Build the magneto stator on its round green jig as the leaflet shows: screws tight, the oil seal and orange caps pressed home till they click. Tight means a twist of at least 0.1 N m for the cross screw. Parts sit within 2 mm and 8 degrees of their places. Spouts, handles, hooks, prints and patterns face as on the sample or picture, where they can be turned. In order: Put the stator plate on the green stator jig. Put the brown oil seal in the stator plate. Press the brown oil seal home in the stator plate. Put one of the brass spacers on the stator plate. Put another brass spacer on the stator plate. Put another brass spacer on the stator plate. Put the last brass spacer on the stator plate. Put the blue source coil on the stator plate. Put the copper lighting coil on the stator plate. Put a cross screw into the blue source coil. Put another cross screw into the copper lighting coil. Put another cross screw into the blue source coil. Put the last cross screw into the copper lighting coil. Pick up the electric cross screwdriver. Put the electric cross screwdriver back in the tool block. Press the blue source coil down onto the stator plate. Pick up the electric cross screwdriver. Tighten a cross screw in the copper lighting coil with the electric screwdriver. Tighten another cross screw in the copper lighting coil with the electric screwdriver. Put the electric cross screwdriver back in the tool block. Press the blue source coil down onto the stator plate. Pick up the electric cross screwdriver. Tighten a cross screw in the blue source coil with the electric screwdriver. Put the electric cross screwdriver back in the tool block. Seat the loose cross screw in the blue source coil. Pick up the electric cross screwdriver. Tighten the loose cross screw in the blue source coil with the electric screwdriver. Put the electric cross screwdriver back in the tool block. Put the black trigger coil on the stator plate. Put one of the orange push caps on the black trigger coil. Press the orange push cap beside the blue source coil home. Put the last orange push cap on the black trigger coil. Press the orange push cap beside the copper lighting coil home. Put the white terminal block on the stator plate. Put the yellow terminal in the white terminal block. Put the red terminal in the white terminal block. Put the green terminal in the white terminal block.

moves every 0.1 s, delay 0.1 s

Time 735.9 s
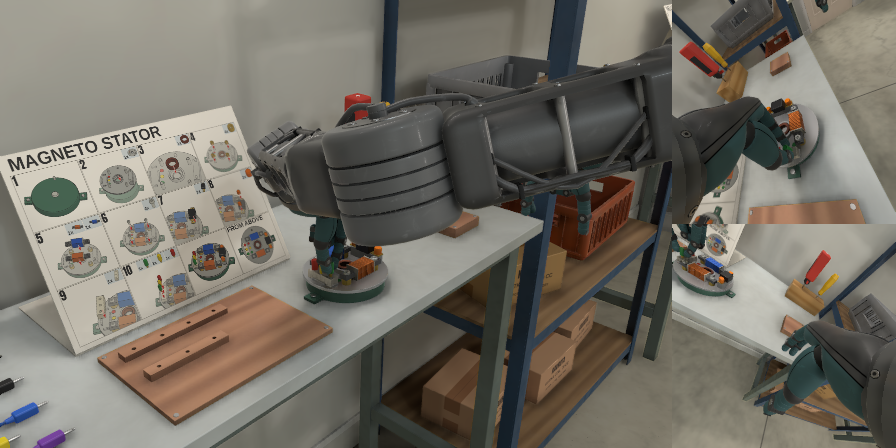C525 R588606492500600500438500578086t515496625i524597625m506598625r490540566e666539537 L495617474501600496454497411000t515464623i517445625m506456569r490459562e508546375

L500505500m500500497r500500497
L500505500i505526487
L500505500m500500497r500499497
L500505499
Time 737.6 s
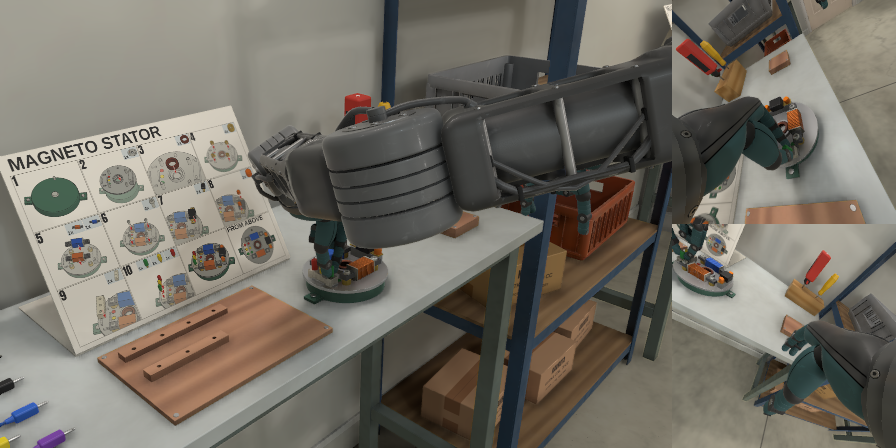C525 R588606492500600500438500578086t515496625i524597625m506598625r490540566e666539537 L495619474501600496454497411000t515464623i516446625m506455563r490457556e508547375

hold
L501501499
hold
hold
L500501500
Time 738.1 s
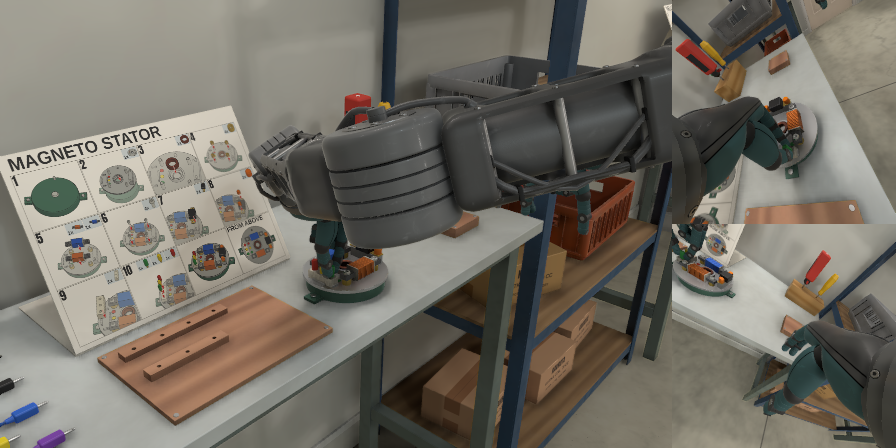C525 R588606492500600500438500578086t515496625i524597625m506598625r490540566e666539537 L495619474501600496454497411000t515464623i516446625m506455562r490457556e508547375

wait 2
Lt504480492i504519491
Lt501493498i501507498
Lt500501500i500499500
Lt500503500i500497500
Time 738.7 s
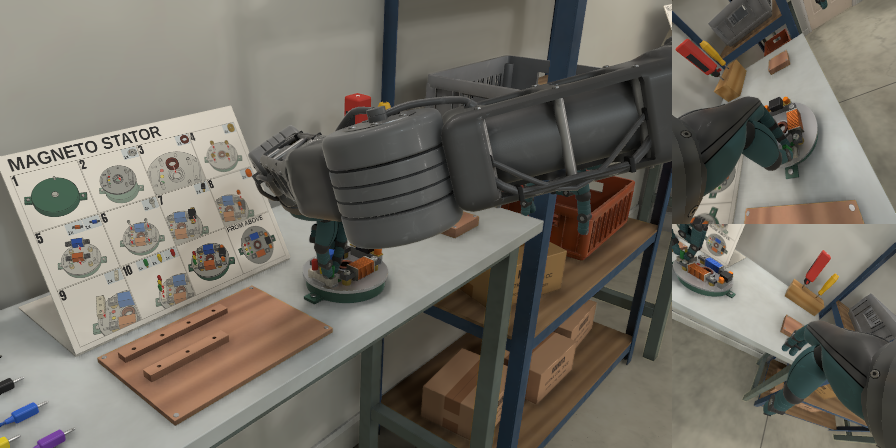C525 R588606492500600500438500578086t515496625i524597625m506598625r490540566e666539537 L495619474501600496454497411000t514465623i516445625m506455562r490457556e508547375

Lt500505500i499495500
Lt501517500i499481499m500501505r500502504
Lt501525500i499472499m500501504r500501505
Lt500519501i499478500m500501508r500501505
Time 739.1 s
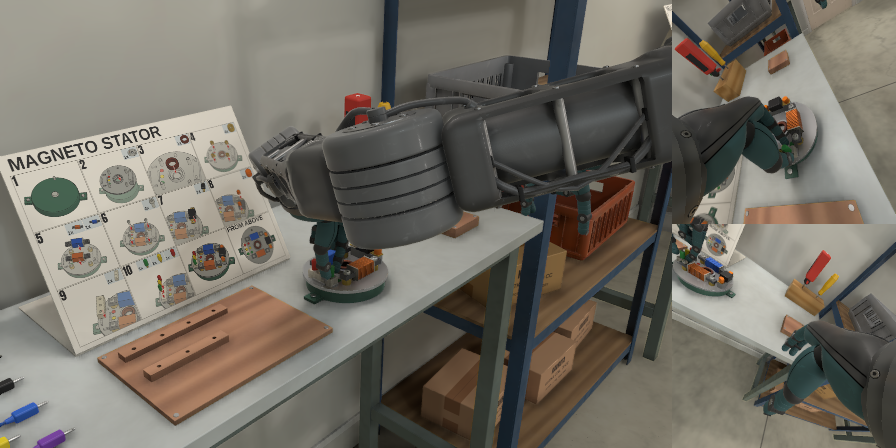C525 R588606492500600500438500578086t515496625i524597625m506598625r490540566e666539537 L495619474501600496454496411017t515476624i515432625m506456565r490458558e508547375

L500499500i500489500m500500506r500501505
Lm500500506r500501504
Lm500500504r500501504
hold
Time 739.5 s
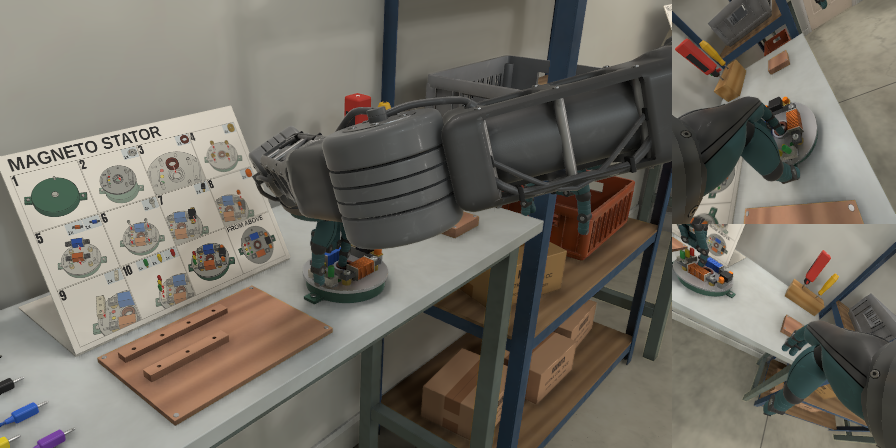C525 R588606492500600500438500578086t515496625i524597625m506598625r490540566e666539537 L495619474501600496454496411040t514491625i515416625m506456573r490459564e508547375

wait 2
L500499500
L500493500
L500485500
L499481500e498490497
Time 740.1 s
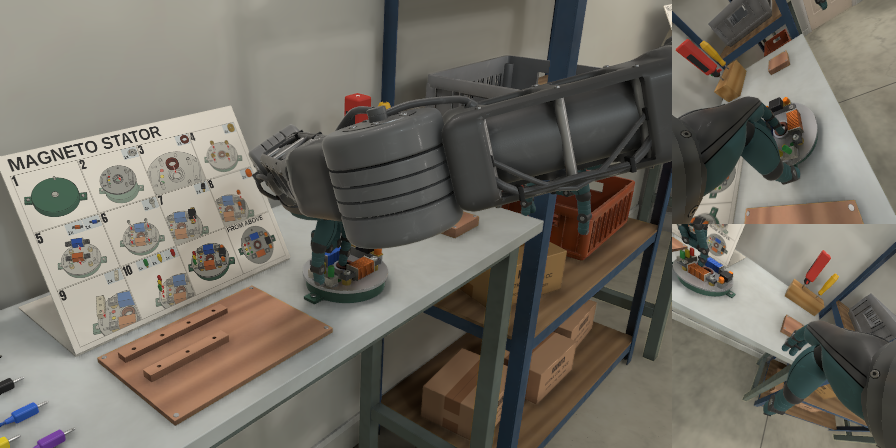C525 R588606492500600500438500578086t515496625i524597625m506598625r490540566e666539537 L495617474501600496454496411040t515491625i515416625m506456574r490460566e508546374

L499480501
L500479501
L501479500
L501479502
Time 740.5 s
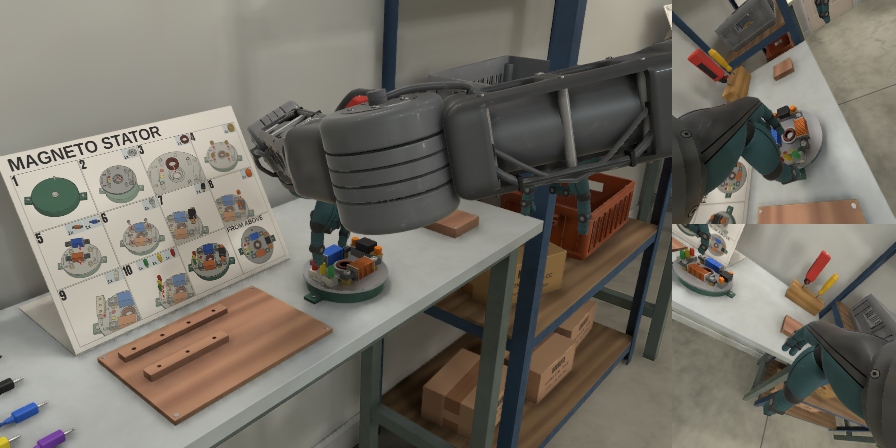C525 R588606492500600500438500578086t515496625i524597625m506598625r490540566e666539537 L495608474501600496454497412040t515491625i515416625m506456574r490460566e507542373

L502478505501500500500
L504479509
L506482511501500500500
L511487518502500500500
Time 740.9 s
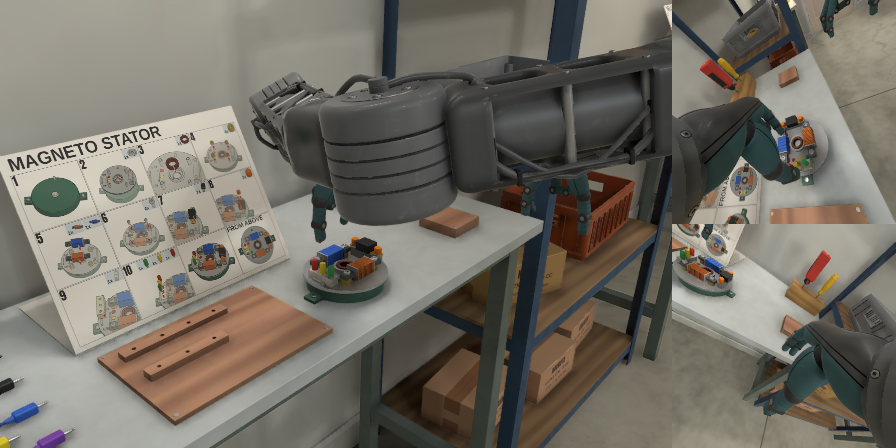C525 R588606492500600500438500578086t515496625i524597625m506598625r490540566e666539537 L497599476501600497454497411040t515491625i515416625m506456574r490460566e507540374

L514492523502500500500
L514497522502500500500e499499515
L511501518502500500500
L508503514502500500500
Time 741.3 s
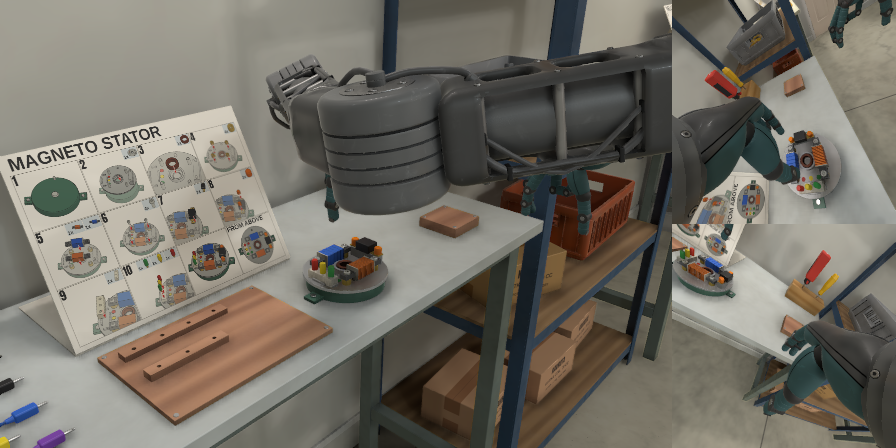C525 R588606492500600500438500578086t515496625i524597625m506598625r490540566e666538537 L502596485501600500454500411040t515491625i515416625m506456574r490460566e506540380

L507505511
L504503507501500500500
hold
hold
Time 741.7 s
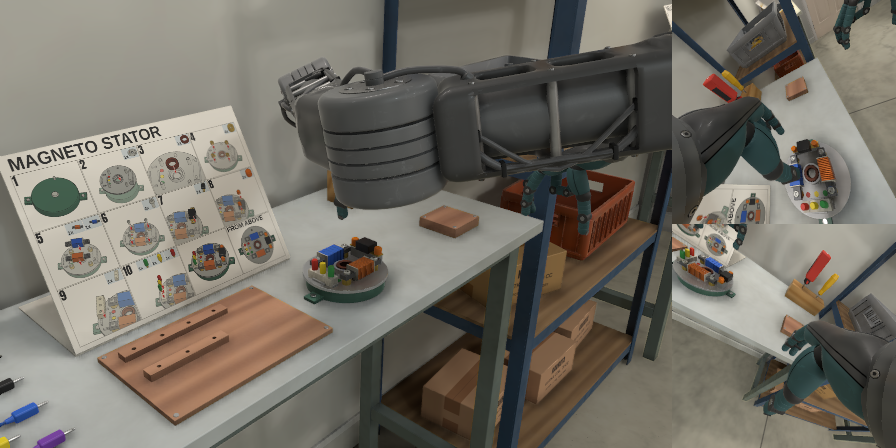C525 R588606492500600500438500578086t515496625i524597625m506598625r490540566e666539537 L504598489501600501453501411040t515491625i515416625m506456574r490460566e507541382

hold
hold
hold
hold
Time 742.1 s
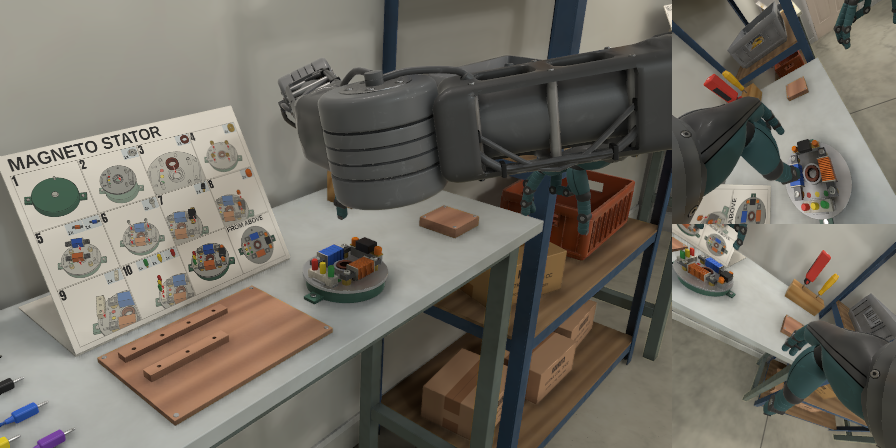C525 R588606492500600500438500578086t515496625i524597625m506598625r490540566e666539537 L504597489501600501454502411040t515491625i515416625m506456574r490460566e507541382

hold
hold
hold
hold
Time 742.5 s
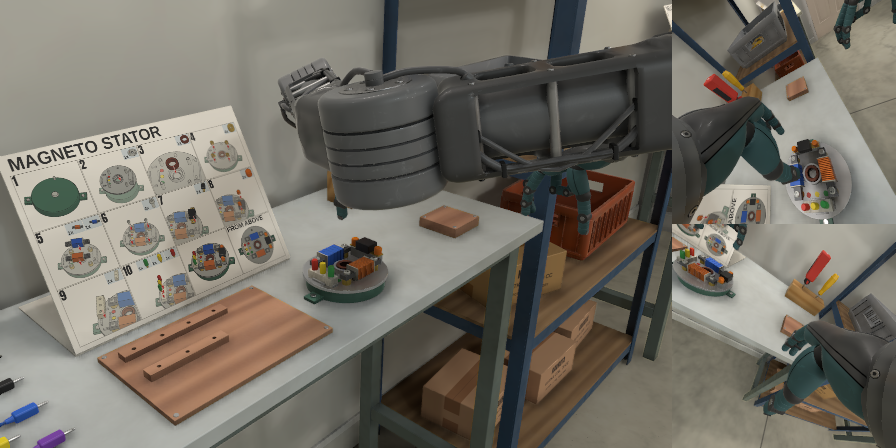C525 R588606492500600500438500578086t515496625i524597625m506598625r490540566e666539537 L504597489501600501454502411040t515491625i515416625m506456574r490460566e507541382

hold
hold
hold
hold
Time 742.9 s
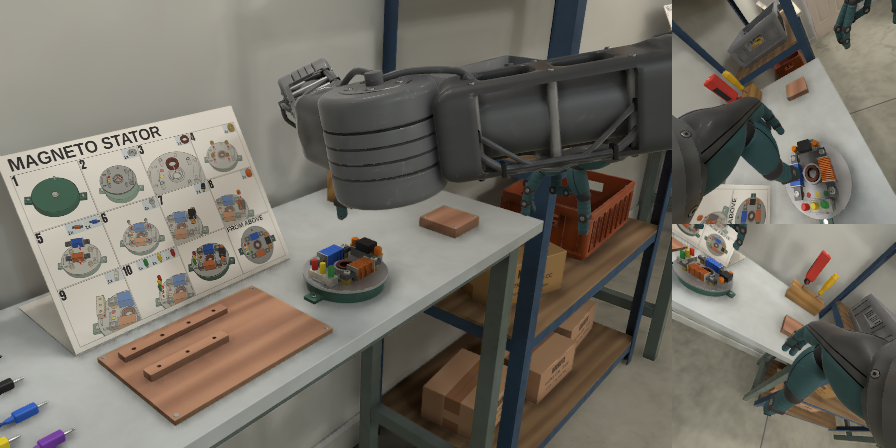C525 R588606492500600500438500578086t515496625i524597625m506598625r490540566e666539537 L504597489501600501454502411040t515491625i515416625m506456574r490460566e507541382

done
